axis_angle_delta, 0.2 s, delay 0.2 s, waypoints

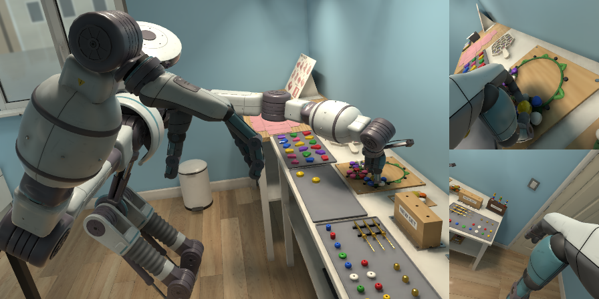R 475 -703 1300, 0 0 -100, 100 0 0, 119, tips 21 -14 152, 30 130 154, 6 130 155. L 895 16 877, 0 0 -100, 1 -100 0, 13, tips 24 -35 133, 26 -82 135, 8 -54 92. Camera 611 -1231 1546, -19 91 -37, 98 15 -13

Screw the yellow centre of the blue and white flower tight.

right position: 0.0 0.0 0.0; rotation: -0.03 0.09 -1.00 0.2; thumb: 0.0 0.0 0.0; index: 0.0 0.0 0.0; middle: 0.0 0.0 0.0
left position: 0.1 0.1 -0.2; rotation: 0.00 0.00 -1.00 19.4; gripper: 0.9; thumb: 0.0 -0.2 -0.1; index: 0.0 0.4 -0.1; middle: 0.0 0.0 -0.6
